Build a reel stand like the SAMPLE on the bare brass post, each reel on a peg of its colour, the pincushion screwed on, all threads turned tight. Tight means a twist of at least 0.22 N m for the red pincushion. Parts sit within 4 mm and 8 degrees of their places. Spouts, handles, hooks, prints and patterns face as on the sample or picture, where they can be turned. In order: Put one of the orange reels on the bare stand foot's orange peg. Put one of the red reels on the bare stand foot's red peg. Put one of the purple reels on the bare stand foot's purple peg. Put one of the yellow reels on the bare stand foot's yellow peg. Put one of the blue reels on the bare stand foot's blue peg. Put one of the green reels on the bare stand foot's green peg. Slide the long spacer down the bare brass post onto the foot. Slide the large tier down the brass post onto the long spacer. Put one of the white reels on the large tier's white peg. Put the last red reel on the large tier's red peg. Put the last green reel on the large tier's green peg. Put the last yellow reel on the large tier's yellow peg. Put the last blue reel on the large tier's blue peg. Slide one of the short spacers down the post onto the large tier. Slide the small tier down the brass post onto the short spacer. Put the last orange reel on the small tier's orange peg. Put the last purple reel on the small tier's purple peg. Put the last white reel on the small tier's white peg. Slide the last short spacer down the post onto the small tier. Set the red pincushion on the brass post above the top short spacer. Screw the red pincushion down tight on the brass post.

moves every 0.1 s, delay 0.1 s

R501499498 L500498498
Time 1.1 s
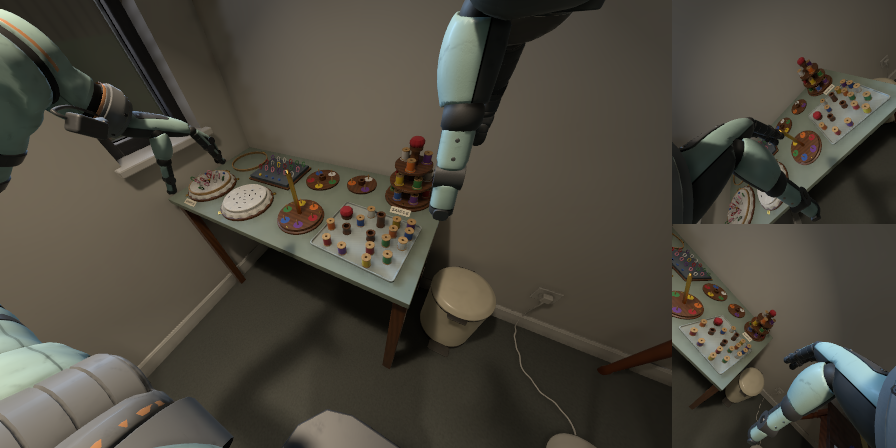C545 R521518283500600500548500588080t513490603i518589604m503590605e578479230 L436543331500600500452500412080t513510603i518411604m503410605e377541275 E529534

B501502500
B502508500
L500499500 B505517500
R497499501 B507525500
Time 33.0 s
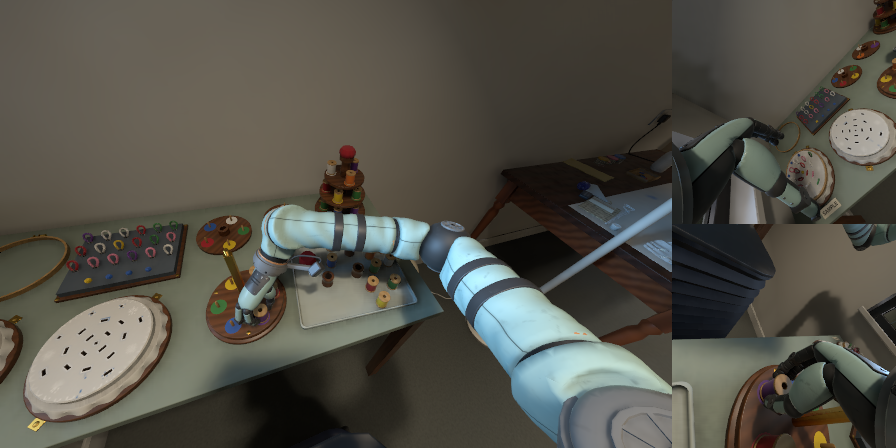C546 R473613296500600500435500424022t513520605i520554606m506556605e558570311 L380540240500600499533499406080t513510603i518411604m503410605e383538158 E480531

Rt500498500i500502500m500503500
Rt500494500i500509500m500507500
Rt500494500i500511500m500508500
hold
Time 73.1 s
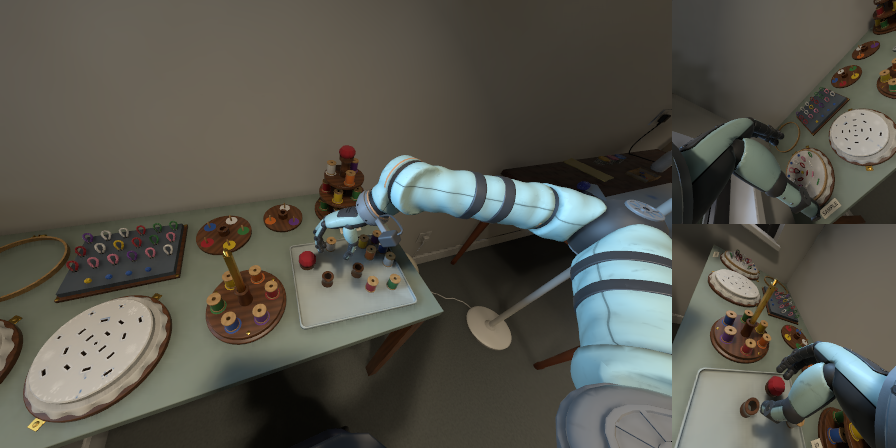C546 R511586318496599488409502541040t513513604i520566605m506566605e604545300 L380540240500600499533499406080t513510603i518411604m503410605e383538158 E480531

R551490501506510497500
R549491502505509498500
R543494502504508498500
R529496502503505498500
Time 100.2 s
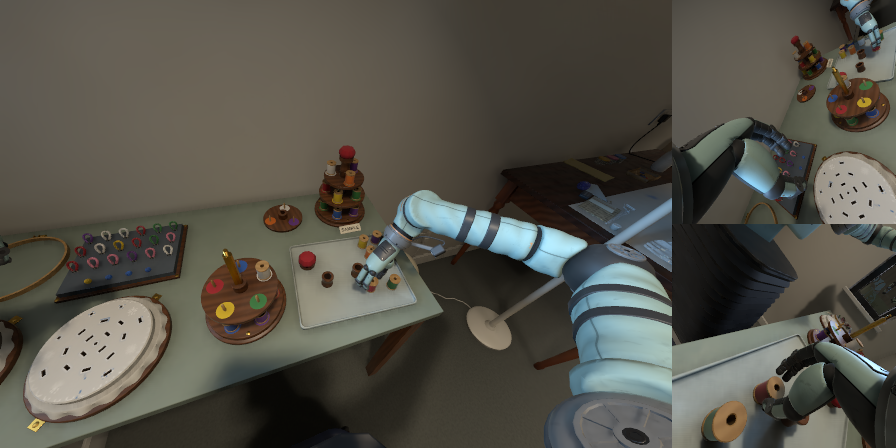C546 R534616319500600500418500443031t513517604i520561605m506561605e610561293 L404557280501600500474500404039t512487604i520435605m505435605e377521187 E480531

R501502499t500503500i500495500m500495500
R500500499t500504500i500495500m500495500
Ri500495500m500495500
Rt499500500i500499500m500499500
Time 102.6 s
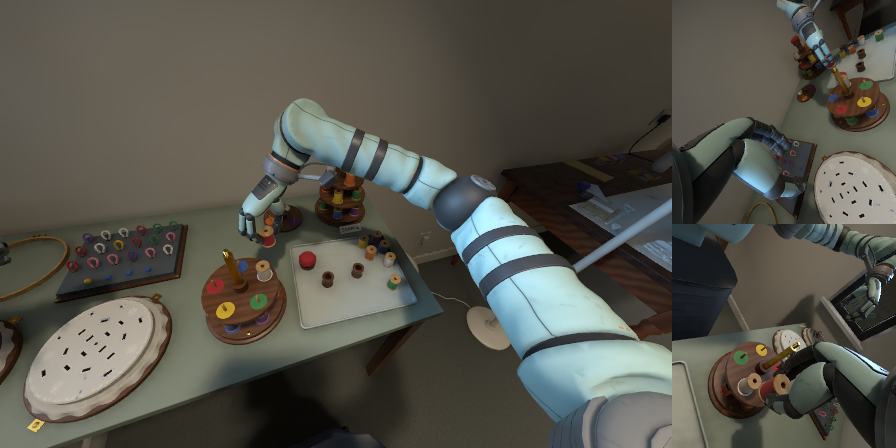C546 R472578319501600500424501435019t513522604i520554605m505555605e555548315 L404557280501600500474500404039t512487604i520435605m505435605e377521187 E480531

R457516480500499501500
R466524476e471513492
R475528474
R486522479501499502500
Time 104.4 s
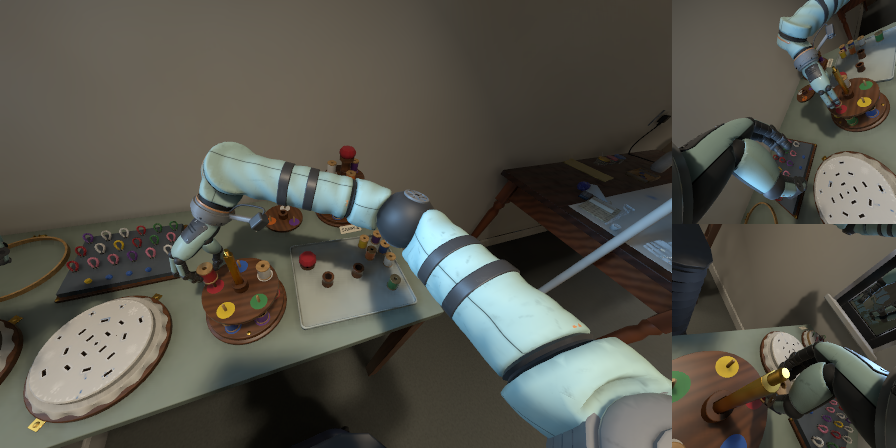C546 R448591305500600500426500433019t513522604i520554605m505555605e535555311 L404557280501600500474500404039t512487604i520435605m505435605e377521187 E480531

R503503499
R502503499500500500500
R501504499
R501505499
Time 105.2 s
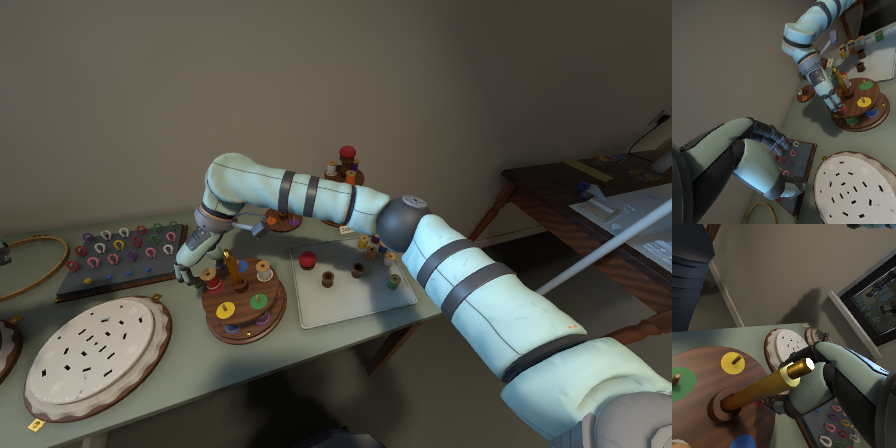C546 R449596305501600500426500433019t513522604i520554605m505555605e536558311 L404557280501600500474500404039t512487604i520435605m505435605e378521187 E480531

R501504499t500504499i500498499m500498499
R501504500t500499500i500501500m500501500
Rt500499500i500501500
Rt500499500i500502500m500502500
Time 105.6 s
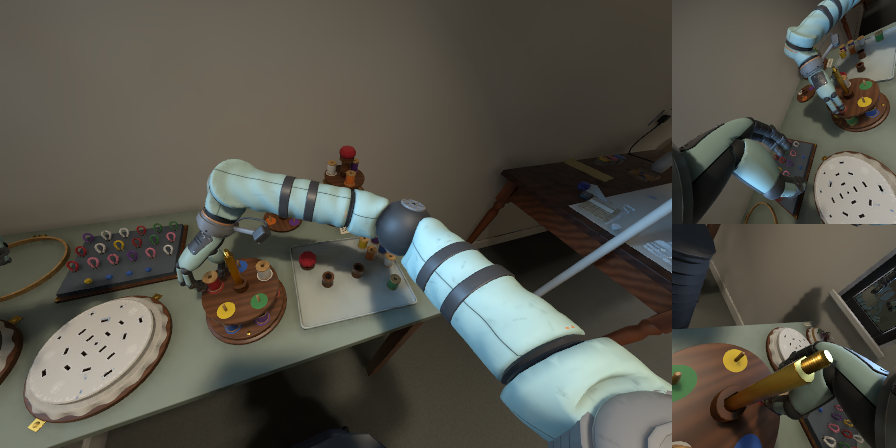C546 R449598305501600500426500433021t513521604i520555605m505555605e536559310 L404557280501600500474500404039t512487604i520435605m505435605e378521187 E480531

Rt500498500i500503500m500502500
Rt500495500i500507500m500507500
Rt500493500i500509500m500509500
Rt500495500
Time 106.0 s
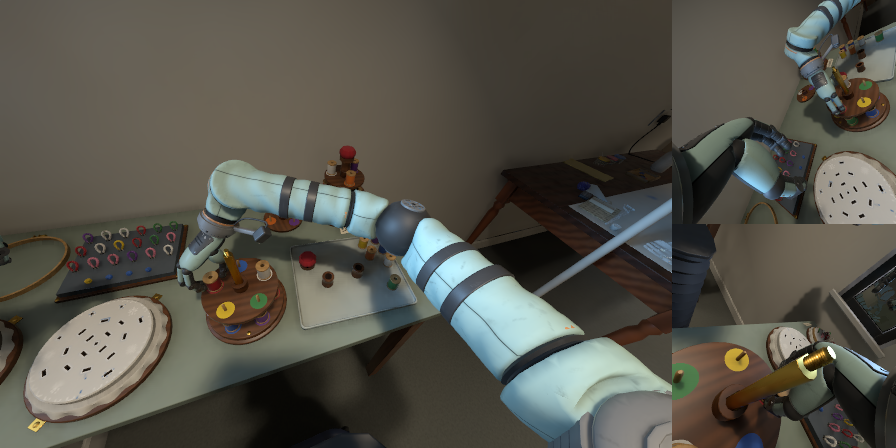C546 R449598305501600500426500433028t513518604i520559605m505559605e536559310 L404557280501600500474500404039t512487604i520435605m505435605e378521187 E480531

hold
R501497499
R502493499
R502486501500501500500
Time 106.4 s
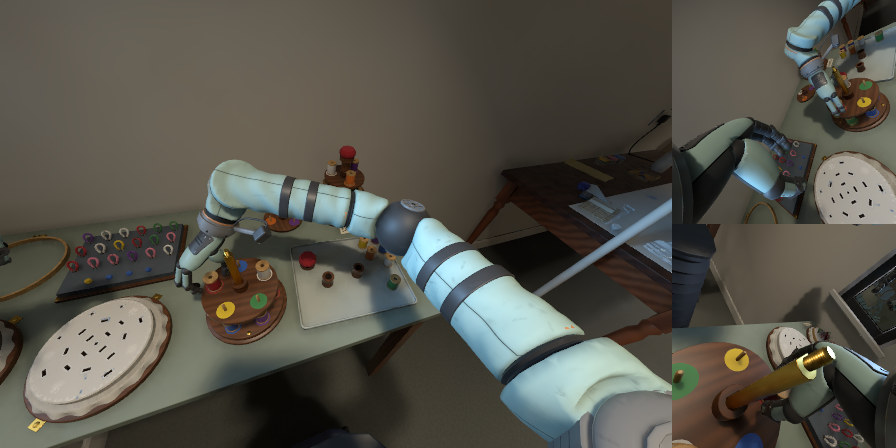C546 R449598305501600500426500433040t513513604i520565605m505566605e536559310 L404557280501600500474500404039t512487604i520435605m505435605e378521187 E480531

R504475506500502500500
R507467511500502501500
R516468519500503500500
R525475525500504500500
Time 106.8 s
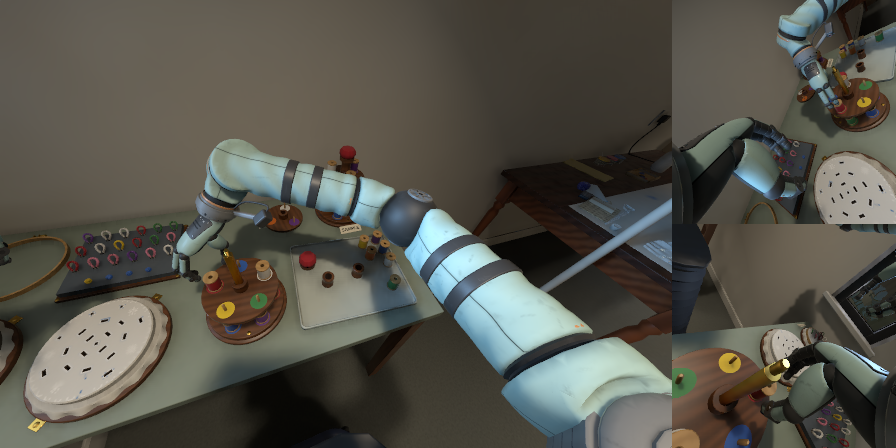C546 R451587309500600500424500435040t513513604i520566605m505566605e539552312 L404557280501600500474500404039t512487604i520435605m505435605e378521187 E480531

R537487526500504500500
R546498524500505500500
R550506519500506500500
R552512514499506500500e548506500
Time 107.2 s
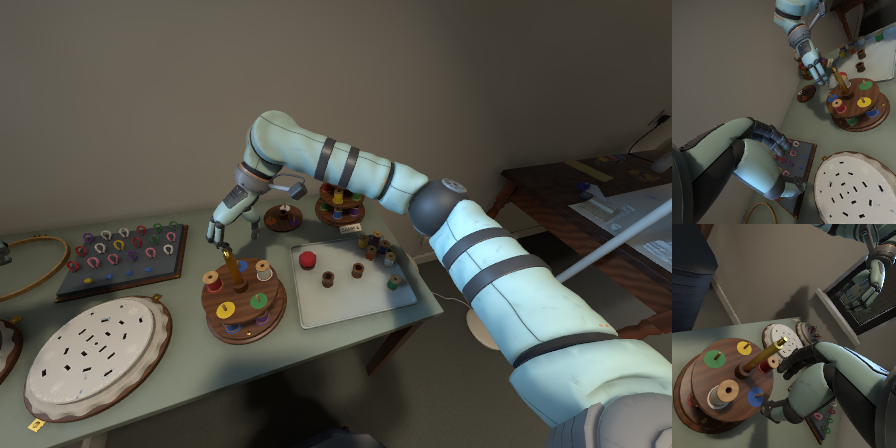C546 R468583320500600500419500441040t513513604i520566605m505566605e556552315 L404557280501600500474500404039t512487604i520435605m505435605e378521187 E480531

R552515510499506500500e549507497
R552516507500506499500
R552518505500506499500
R552517503500507500500
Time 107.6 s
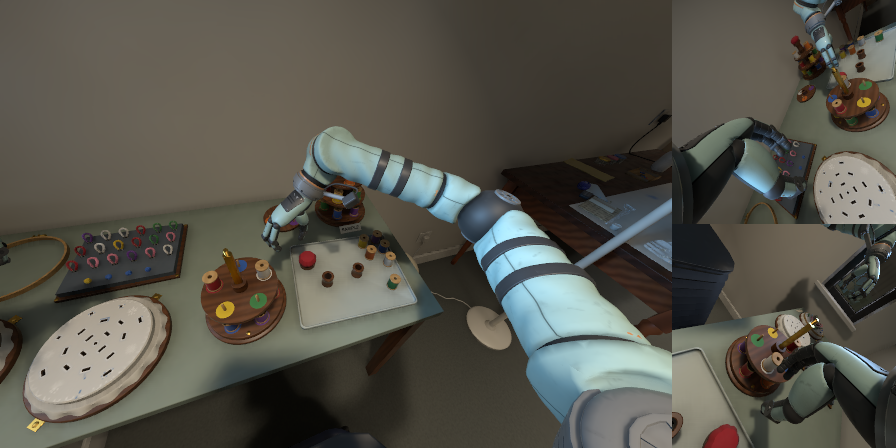C546 R487589324500600500414500448040t513513604i520566605m505566605e574554313 L404557280501600500474500404039t512487604i520435605m505435605e377521187 E480531

R553518501500507499500
R553518499499506499500
R552517497499505500500
R552516496500505500500
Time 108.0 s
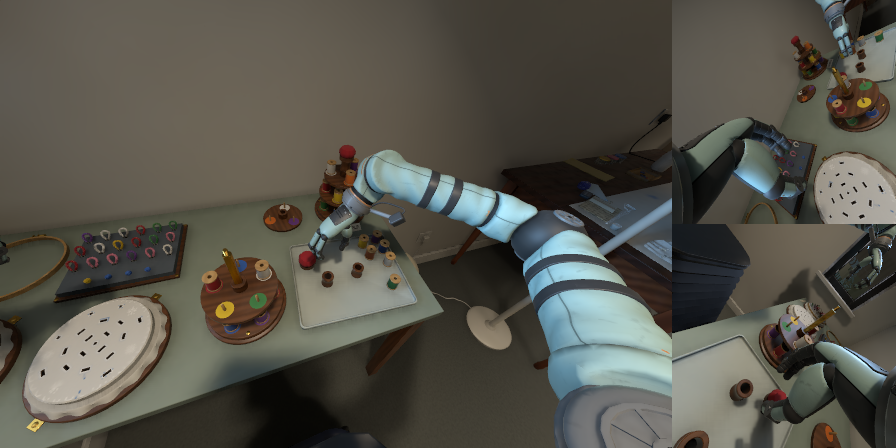C546 R510597325500600500409500457040t513513604i520566605m505566605e595556305 L404557280501600500474500404039t512487604i520435605m505435605e377521187 E480531

R552515494500505499500
R552515493499504499500
R551514492499503500500
R546511492500502500500
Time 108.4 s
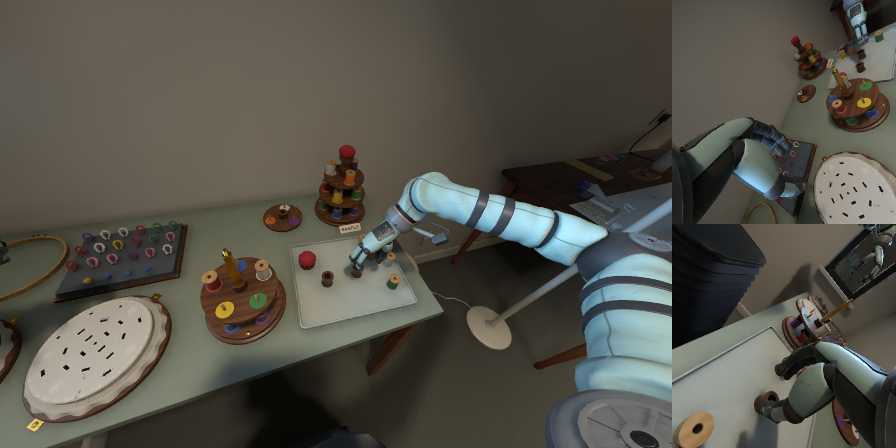C546 R533604323500600500407500464040t513513604i520566605m505566605e613553292 L404557280501600500474500404039t512487604i520435605m505435605e377521187 E480531

R533507493500501499500
R519504495
R508501498
hold
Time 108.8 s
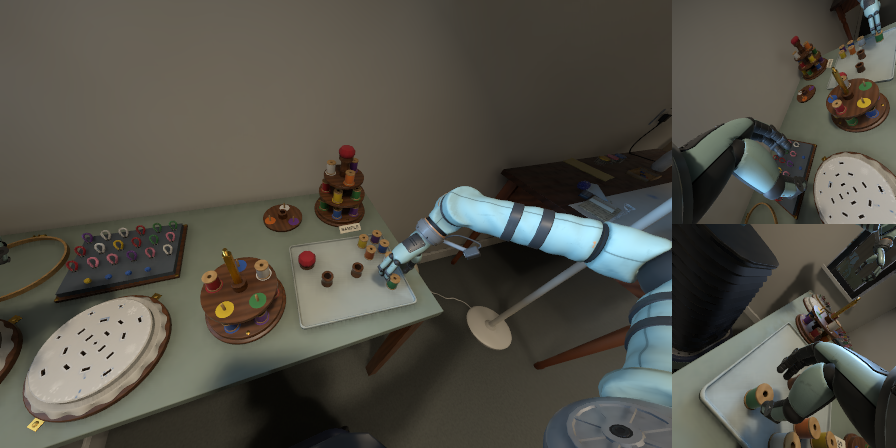C546 R548609321500600500406500466040t513513604i520566605m505566605e621547283 L404557280501600500474500404039t512487604i520435605m505435605e377521187 E480531

hold
hold
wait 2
R500499499
R499499499
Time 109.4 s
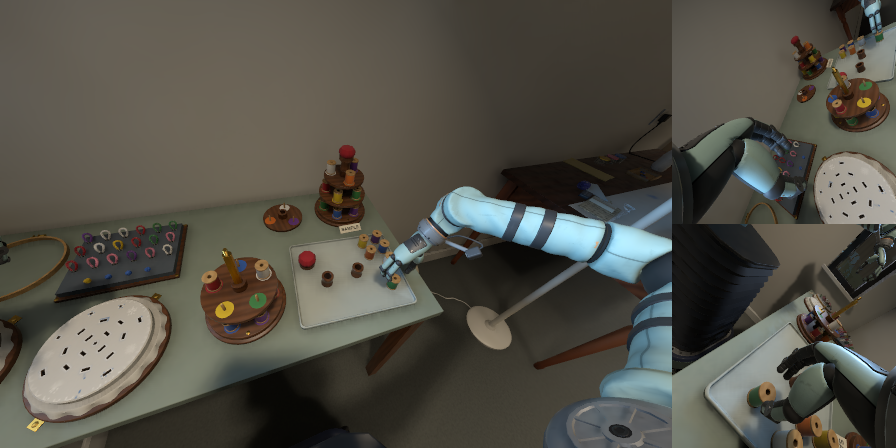C546 R549609321500600500406500466040t513513604i520566605m505566605e621547283 L404557280501600500474500404039t512487604i520435605m505435605e377521187 E480531

hold
hold
R500500499
R500505499
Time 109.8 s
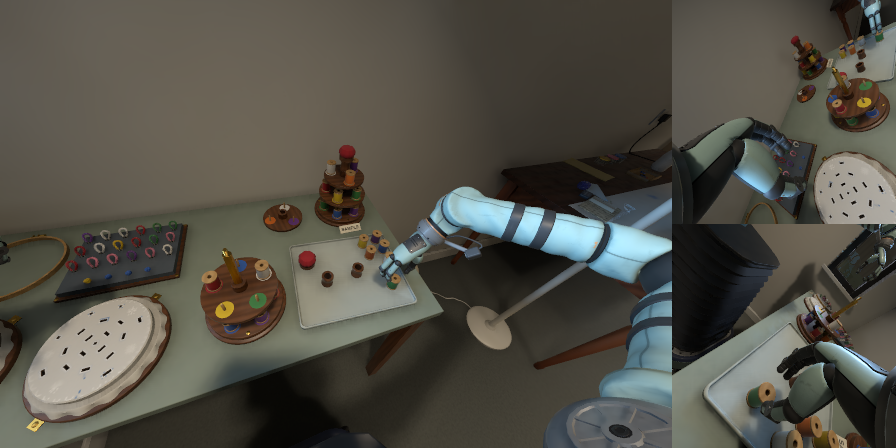C546 R548609321500600500406500466040t513513604i520566605m505566605e621548283 L404557280501600500474500404039t512487604i520435605m505435605e377521187 E480531

R500511499t500503501i500498501m500497500
R501514499t500505501i500495501m500495500
R501513499501501500500t500505500i500495500m500495500
R500509499t500505500i500494500m500495500
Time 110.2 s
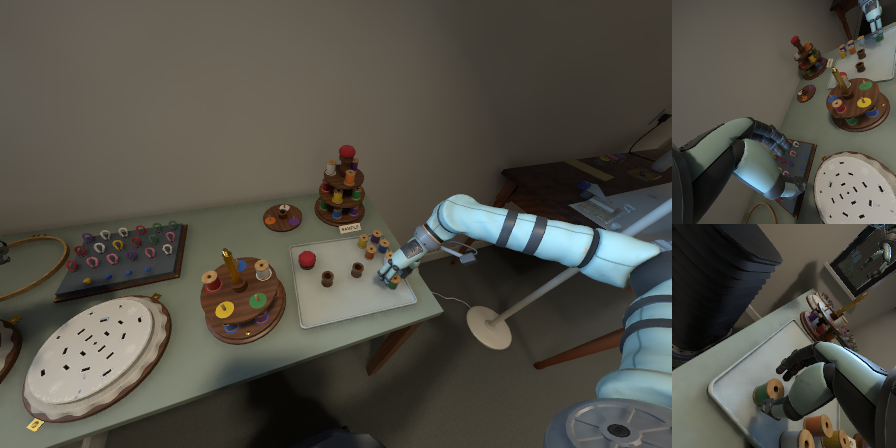C546 R548614321500600500406500466033t513516605i520562606m505563605e620550283 L404557280501600500474500404039t512487604i520435605m505435605e377521187 E480531

R500506499t500505500i500494500m500495500
Rt500504500i500494500m500495500
Rt500505500i500494500m500494500
R500499499t499500500i500498500m500494500
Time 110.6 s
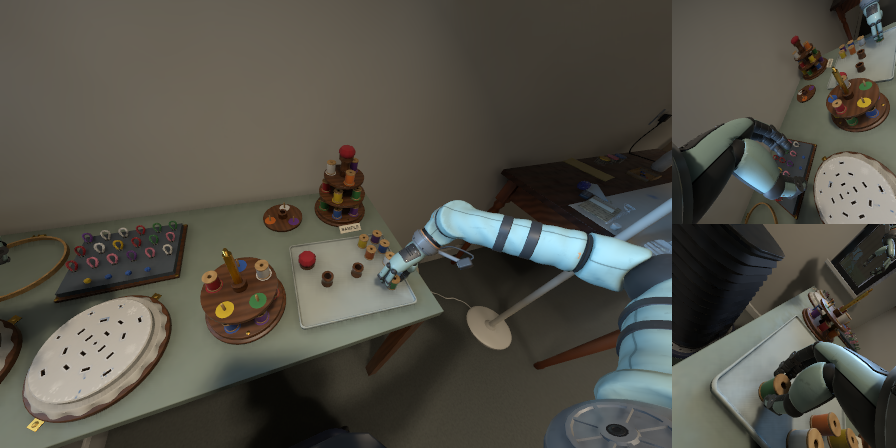C546 R548617321500600500406500467023t513520605i520556606m505557606e620552283 L404557280501600500474500404039t512487604i520435605m505435605e377521187 E480531

Rt500505499i500497499m500498499
Rt501512497i499495498m500497498
Rt501515496i499495498
R500498499t501513497m500496498
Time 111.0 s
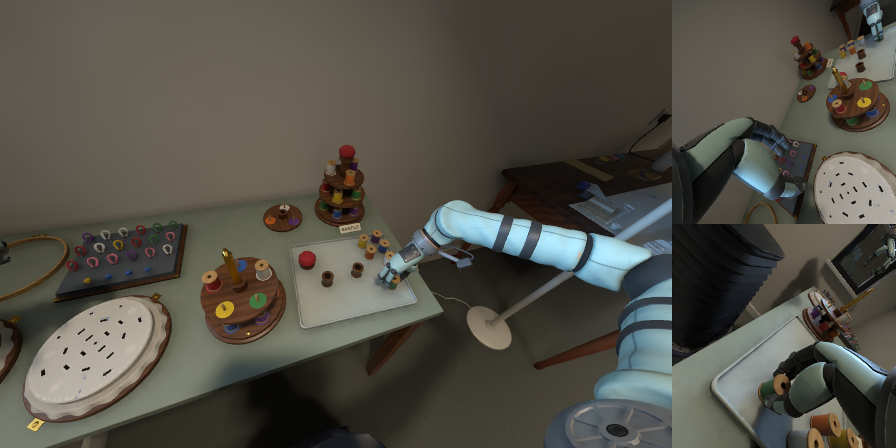C546 R548617321500600500406500467021t513521605i520555605m505555605e620552283 L404557280501600500474500404039t512487604i520435605m505435605e377521187 E480531

R499494499t501513497i499493498m500494498
R497488498t501512497i499492498e498493503
R486479495
R474471492
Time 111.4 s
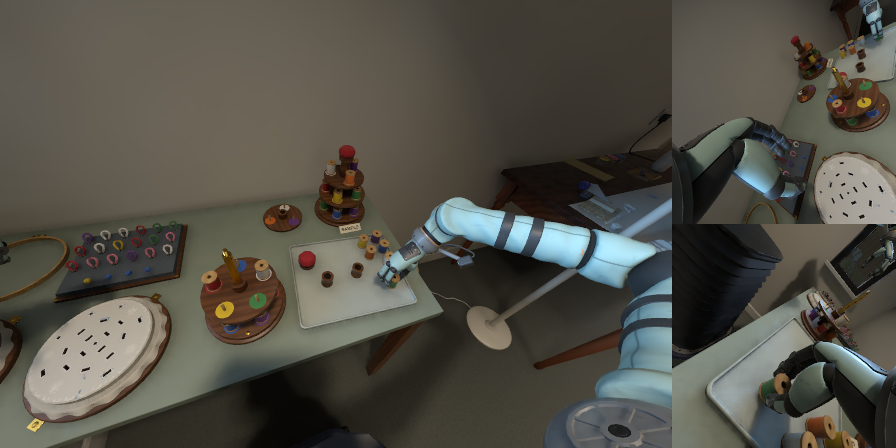C546 R547614321500600500406500467020t513522605i520555605m505555605e620551284 L404557280501600500474500404039t512487604i520435605m505435605e377521187 E480531

R464470488
R457472486
R453477486t502513497
R451481485t502514496
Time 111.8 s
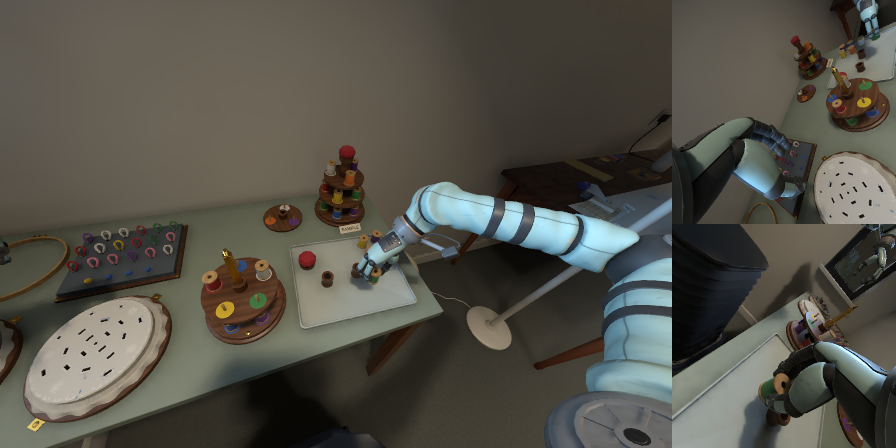C546 R530602316501600501406501467020t513522605i521555605m505555605e615550289 L404557280501600500474500404039t512487604i520435605m505435605e377521187 E480531

R450484484t502516496i498491498m500493498
R450485484t502517495i498490497m500492497
R450487484
R449489484
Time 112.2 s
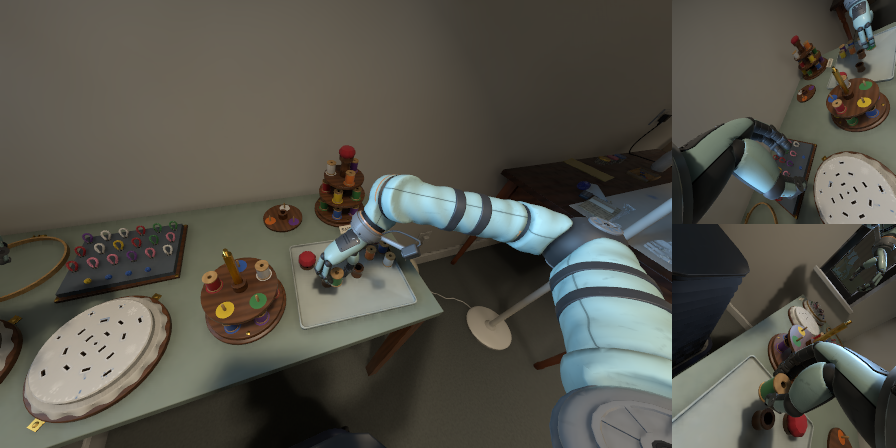C546 R505595308501600501406501467020t513522605i520555605m506555605e597555304 L404557280501600500474500404039t512487604i520435605m505435605e377521187 E480531

R449490484
R450491484
R451492484
R454494486
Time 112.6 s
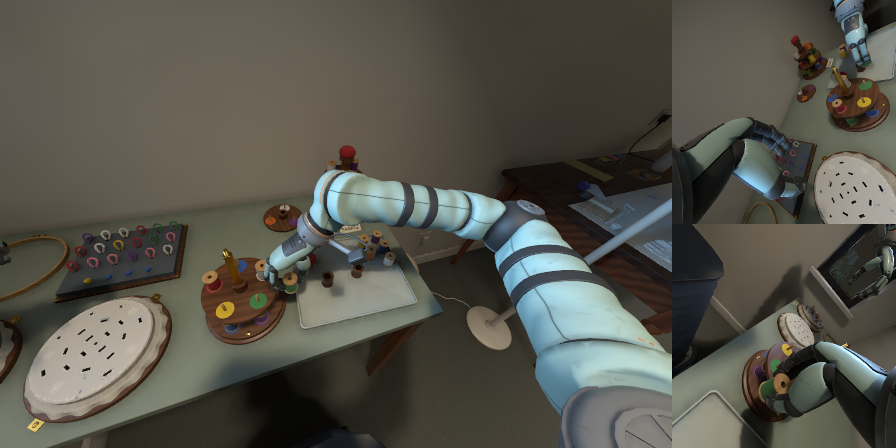C546 R485592302501600500406501467020t513522605i520555605m506555605e581556311 L404557280501600500474500404039t512487604i520435605m505435605e377521187 E480531

R466496489
R480498493
R492498497t502515496i499492498m499494498
Rt502512497i499493498m499495498
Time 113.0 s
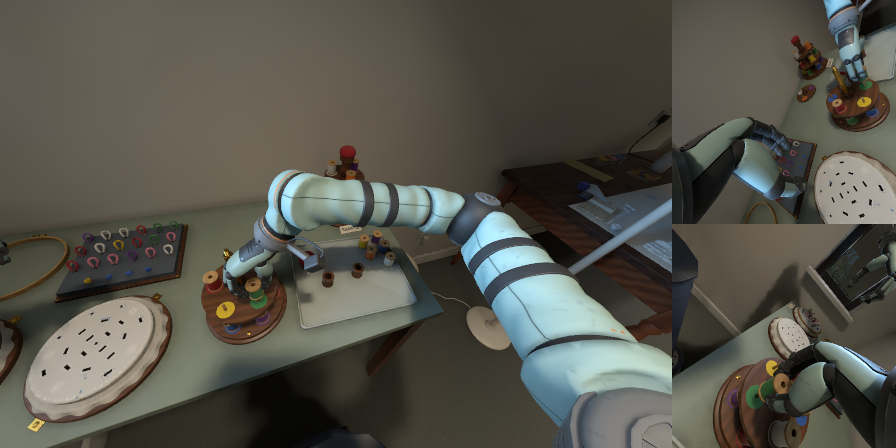C546 R472591298501600501406501467020t513522605i520555605m505555605e565556314 L404557280501600500474500404039t512487604i520435605m505435605e378521187 E480531

R502499500500500501500
hold
Rt501513497i499492498
R502501499
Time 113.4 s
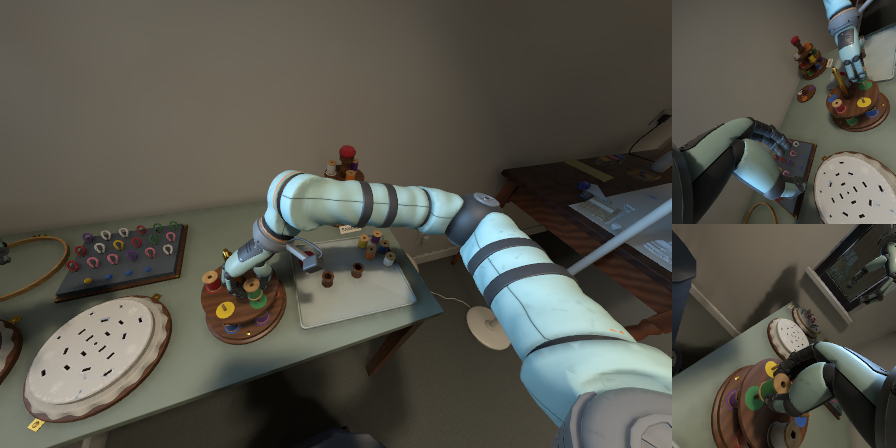C546 R472591298500600500406500467020t514522605i520555606m505555605e565556314 L404557280501600500474500404039t512487604i520435605m505435605e377521187 E480531

R503503499499499501500m500494498
R502503500t501514496
R501503500
R501504499i498491498
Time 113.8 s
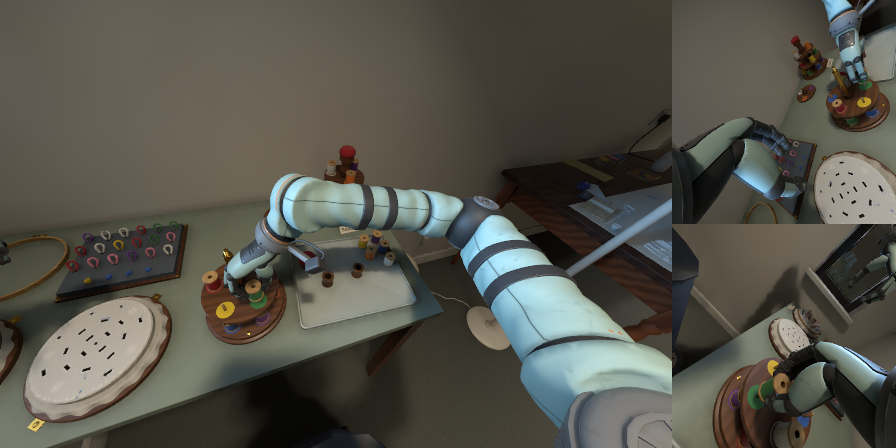C546 R472593298499600499406499466020t513522605i521555606m505555605e565558314 L404557280501600500474500404039t512487604i520435605m505435605e377521187 E480531

R501504499t501515496
R501504499i498491497
R501504499
R502504499i498490497
